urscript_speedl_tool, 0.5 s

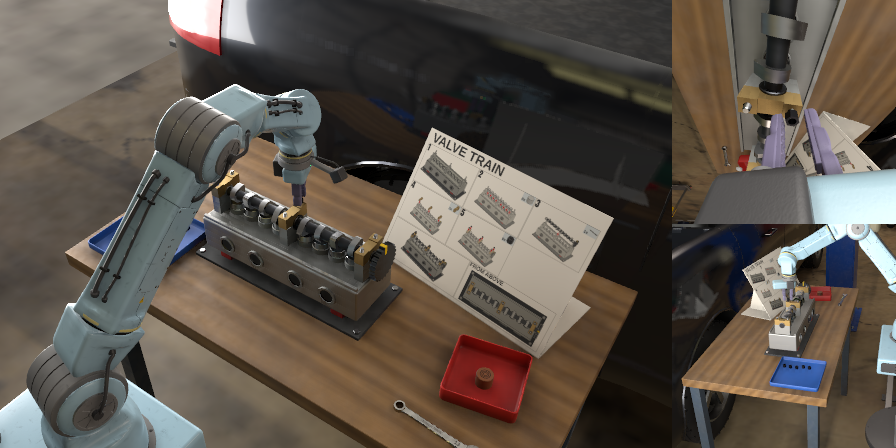R -78 834 1079, 1 100 0, 22 0 98, 21. Base. Camera 1030, 0 64 77, 100 0 0

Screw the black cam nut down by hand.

speedl(in_tool([-0.001, 0.003, 0.000, 0.00, 0.00, -0.08]), a=5)
rq_move(255)
set_base([0.000, 0.000, 0.000])
